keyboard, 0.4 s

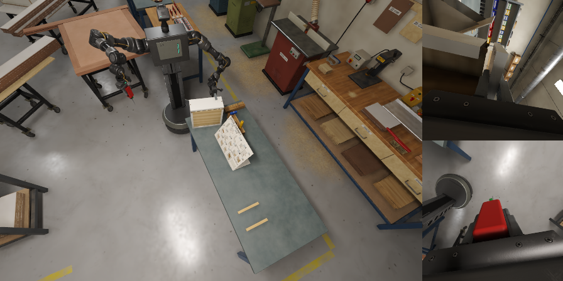R -621 1070 1008, 0 100 0, -42 0 -91, 42. L 93 1284 1136, 17 0 -99, 0 -100 0, 16. Base. Camera 1575, 3 88 48, 100 -4 0

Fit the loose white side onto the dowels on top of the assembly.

R> x10 L> f2 s1 x16
